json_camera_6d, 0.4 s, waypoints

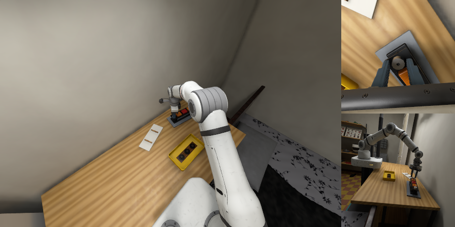R 24 10 863, 1 65 76, -8 -76 65, 32. Base. Head 45 50. Camera 1633, 0 -64 -76
{"arm": {"position": [0.024, 0.010, 0.863], "rotation": [-0.997, 0.066, -0.048, -0.082, -0.757, 0.648], "gripper": 0.032}, "base": [0.000, 0.000, 0.000], "head": [0.783, 0.871]}

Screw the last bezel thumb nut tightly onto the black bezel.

{"arm": {"position": [0.025, 0.011, 0.864], "rotation": [-0.551, 0.637, -0.539, -0.835, -0.411, 0.366], "gripper": 0.032}, "base": [0.000, 0.000, 0.000], "head": [0.782, 0.871]}
